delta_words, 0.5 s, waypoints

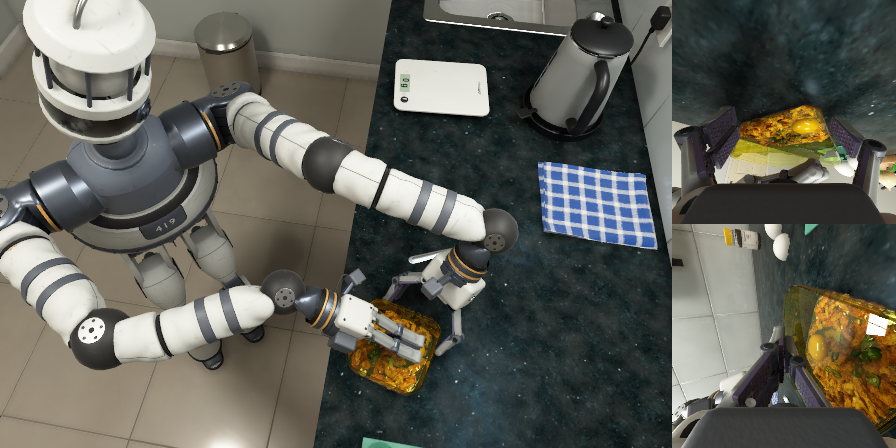R 127 792 240, 88 40 -25, -38 92 11, 0. L 143 837 296, -42 85 -33, 61 0 -79, 111. Camera 1766, 0 86 51, 100 0 0

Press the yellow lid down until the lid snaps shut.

R right 5 down 19 near 2 tipleft 2 L left 2 near 1 cw 1 tipleft 1 close 2
